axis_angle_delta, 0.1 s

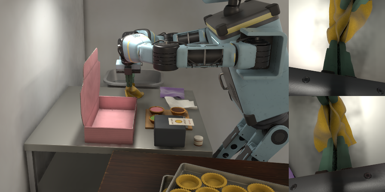R 532 -108 83, -3 26 -96, 100 -2 -4, 3. L 537 -34 89, -4 -26 -97, -100 2 3, 2. Base. Camera 460 1450 580, 0 -94 -35, -100 -1 3

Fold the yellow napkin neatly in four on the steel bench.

right position: -0.5 -0.5 2.1; rotation: -0.62 -0.78 0.05 0.7; gripper: 0.2
left position: -0.7 -0.3 2.1; rotation: 0.25 -0.97 0.00 0.5; gripper: 0.0
